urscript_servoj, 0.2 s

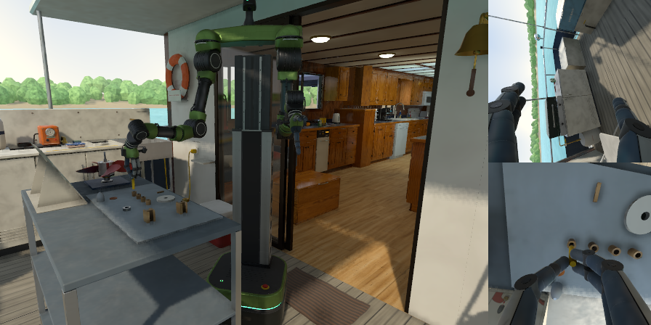R joints 25 11 88 -40 -95 -99, 465 -479 112, 0 0 -100, 37 93 0, 1, tips 0 -9 146, 12 9 147, -12 10 147. L joints 13 -14 140 0 -98 0, 495 313 331, 91 20 -37, -36 -8 -93, 126, tips 0 75 145, 12 -74 147, -12 -74 147. Torso joints 798. Base. Camera 1697 360 456, -96 -22 -20, -23 97 0
servoj([0.4376, 0.1936, 1.5321, -0.7022, -1.6510, -1.7195]) # right
rq_move(253) # right
set_thumb([0.000, -0.009, 0.146]) # right
set_index([0.012, 0.009, 0.147]) # right
set_middle([-0.012, 0.010, 0.147]) # right
servoj([0.2184, -0.2501, 2.4503, -0.0018, -1.7032, -0.0009]) # left
rq_move(0) # left
set_thumb([0.000, 0.075, 0.145]) # left
set_index([0.012, -0.074, 0.147]) # left
set_middle([-0.012, -0.074, 0.147]) # left
set_torso([0.798])
set_base([0.000, 0.000, 0.0000])

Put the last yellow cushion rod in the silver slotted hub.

servoj([0.4987, 0.1937, 1.5887, -0.6979, -1.6558, -1.8017]) # right
rq_move(255) # right
set_thumb([0.000, -0.005, 0.145]) # right
set_index([0.012, 0.008, 0.146]) # right
set_middle([-0.012, 0.007, 0.146]) # right
set_base([0.000, 0.000, -0.0001])
